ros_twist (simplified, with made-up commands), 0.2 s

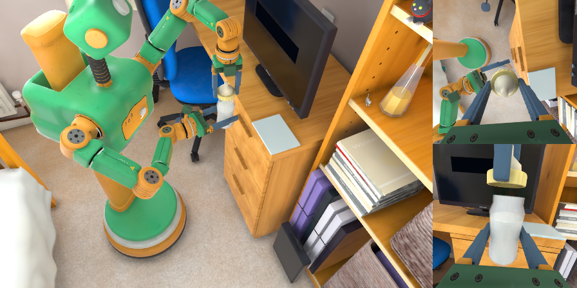R 363 206 824, 62 78 0, 78 -62 0, 57. L 351 196 922, 0 0 -100, 80 60 0, 59. Camera 630 -510 1650, -24 55 -80, 91 41 0

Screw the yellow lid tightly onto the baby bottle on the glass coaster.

right_twist: {linear: {x: 0.000, y: 0.000, z: 0.000}, angular: {x: 0.00, y: 0.00, z: 0.00}}
right_gripper: {position: 0.047}
left_twist: {linear: {x: 0.008, y: -0.013, z: -0.022}, angular: {x: 0.00, y: 0.00, z: 0.00}}
left_gripper: {position: 0.049}
